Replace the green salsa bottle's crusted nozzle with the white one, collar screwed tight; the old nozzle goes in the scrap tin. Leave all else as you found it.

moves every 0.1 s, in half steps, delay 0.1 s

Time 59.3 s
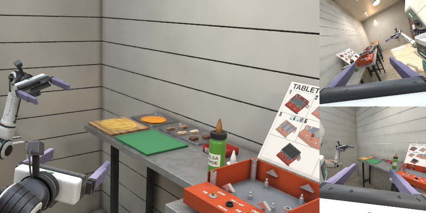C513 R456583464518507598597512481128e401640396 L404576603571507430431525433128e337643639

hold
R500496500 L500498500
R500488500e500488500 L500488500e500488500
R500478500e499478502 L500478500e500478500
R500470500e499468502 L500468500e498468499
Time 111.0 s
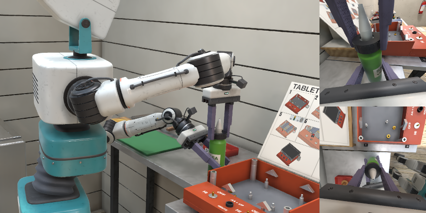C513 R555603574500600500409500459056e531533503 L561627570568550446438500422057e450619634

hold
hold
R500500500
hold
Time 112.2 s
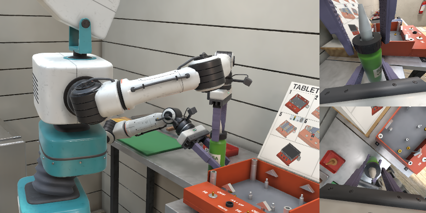C513 R555603574500600500472500404066e532536503 L561627570568550446438500422057e450619634

R500500500500392500500e501504498
R500500500500392500500
R500500500500400500481 L500500500500500500490
R500500500500440500500
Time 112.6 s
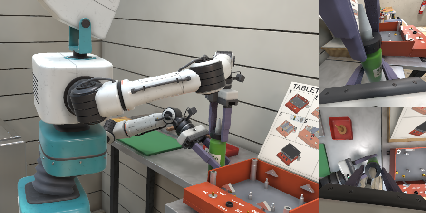C513 R554603574500600500551500414066e532538503 L561627570568550446438500422057e450619634

R500500500500480500500
hold
R500502500500508500500
R500502500500546500500
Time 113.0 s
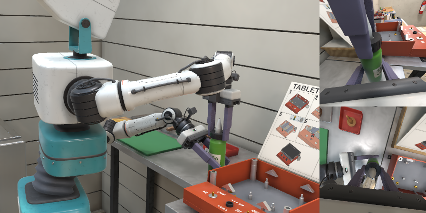C513 R555603574500600500565500424055e533538503 L561627570568550446438500422057e450619634

R500502500500586500500
R500502500500604500500
R500502500500608500500
R500502500500608500500
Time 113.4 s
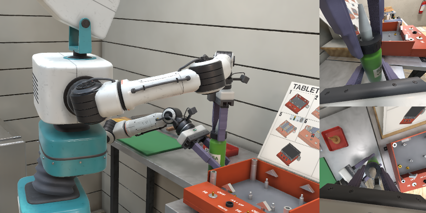C513 R554603575500600500506500400055e532537503 L561627570567550446438500422057e450619634

R501502498500608500500e496484502
R501502498499608502500
R501502498497604501500
R501502498497588501500
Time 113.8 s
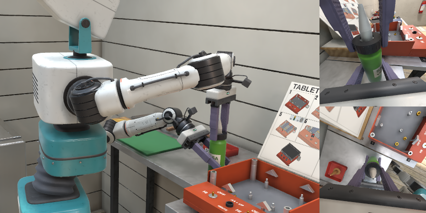C513 R555603575500600501431500427055e532535503 L561627570567551446438500422057e450619634

R499502497498570499500
R499502497500556500500
R499502497499546502500
R500502500497528501500
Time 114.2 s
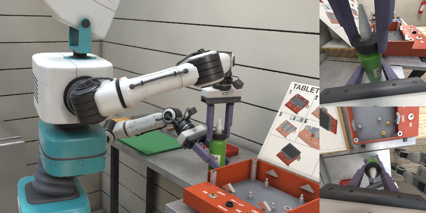C513 R555603574500600501405501469055e531533503 L561627570567550446437500422057e450619634

R500502500
hold
hold
R501502498499506502530 L502500504500494500533
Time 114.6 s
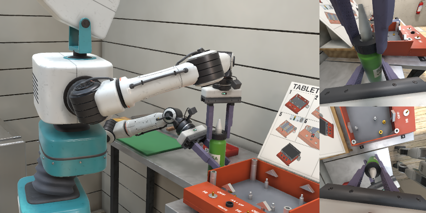C513 R555603575500600501403500475055e531533503 L560627570566550444436500423057e450619634

hold
hold
hold
hold
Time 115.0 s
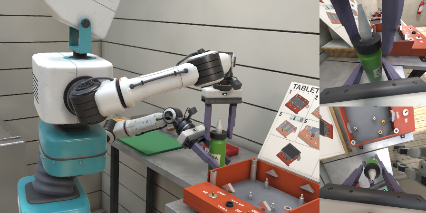C513 R555603574499600500403500477082e531533503 L561627570567550445437500422076e450619634

hold
R500494500 L497498501
R500474500 L485490510
R499448502 L472480523
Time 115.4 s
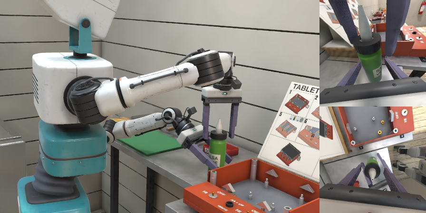C513 R555602574499600500402499478085e531533503 L560627570568550446438500422090e450619634

R499424502 L458468535
R500412500 L446460542e467502536
R500422500 L441458546
R500440500 L444458546
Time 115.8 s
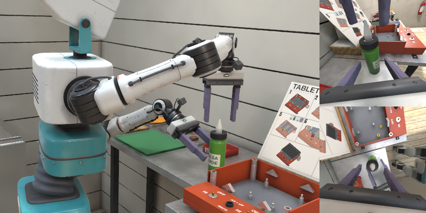C513 R555586574499600500402500478085e528527504 L550619578568550446438500422090e444620640

R500466500 L454464537
L465476528
L482488515
hold
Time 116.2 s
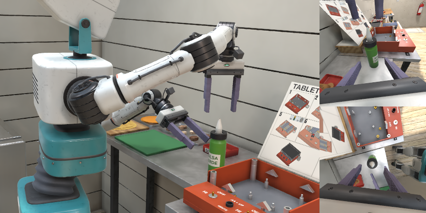C513 R555579574499600500402500478085e527523506 L541612586568550446438500422090e437619648

hold
hold
hold
hold
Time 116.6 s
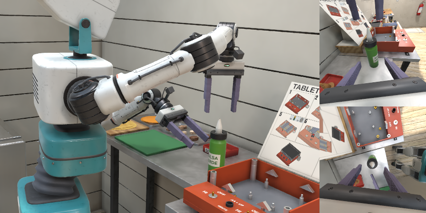C513 R555579574499600500402499478085e527523506 L540612586568550446438500422090e437618649

hold
hold
hold
hold
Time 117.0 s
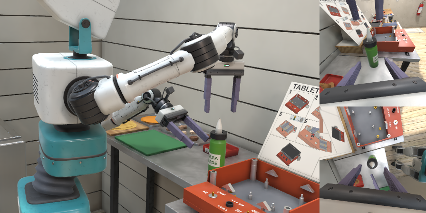C513 R555580574499600500402499478085e527523506 L541612586568550446438500422090e437618649

done
